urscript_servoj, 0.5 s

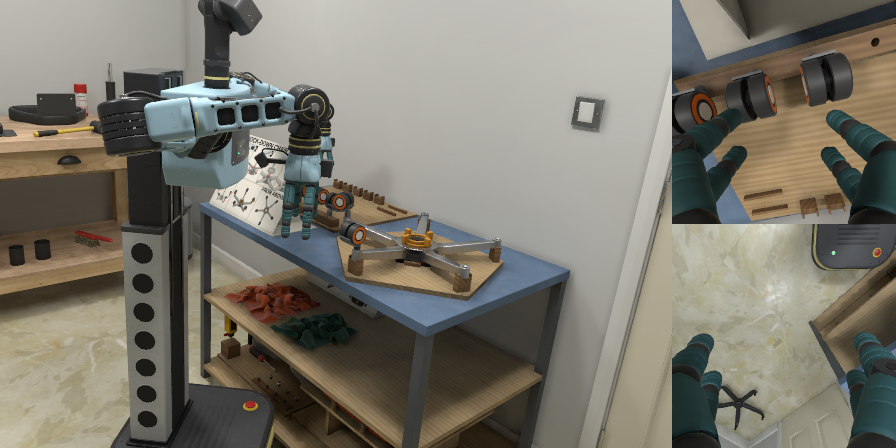R joints 56 104 -41 125 106 -98 -64, 323 -400 1060, 0 0 -100, 0 100 0, 112, tips 19 -66 131, 19 66 131, -19 66 131, -19 -66 131. L joints 72 114 -85 100 -85 78 104, 273 598 930, 0 0 -100, -47 88 0, 68, tips 18 42 131, 19 -42 131, -19 -42 131, -19 42 131. Torso joints 696. Base. Camera 439 -1437 1398, -4 95 -31, 99 7 7
servoj([0.9839, 1.8214, -0.7234, 2.1901, 1.8463, -1.7111, -1.1232]) # right
rq_move(0) # right
set_thumb([0.019, -0.066, 0.131]) # right
set_index([0.019, 0.066, 0.131]) # right
set_middle([-0.019, 0.066, 0.131]) # right
set_ring([-0.019, -0.066, 0.131]) # right
servoj([1.2540, 1.9849, -1.4784, 1.7456, -1.4834, 1.3548, 1.8144]) # left
rq_move(99) # left
set_thumb([0.018, 0.042, 0.131]) # left
set_index([0.019, -0.042, 0.131]) # left
set_middle([-0.019, -0.042, 0.131]) # left
set_ring([-0.019, 0.042, 0.131]) # left
set_torso([0.696])
set_base([0.000, 0.000, 0.0000])

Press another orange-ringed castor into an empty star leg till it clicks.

servoj([0.9841, 1.8208, -0.7222, 2.1902, 1.8459, -1.7126, -1.1225]) # right
servoj([1.2457, 2.0196, -1.5666, 1.6206, -1.4531, 1.2823, 1.8991]) # left
rq_move(97) # left
set_index([0.019, -0.043, 0.131]) # left
set_middle([-0.019, -0.043, 0.131]) # left
set_ring([-0.019, 0.043, 0.131]) # left
set_base([0.000, 0.000, -0.0002])
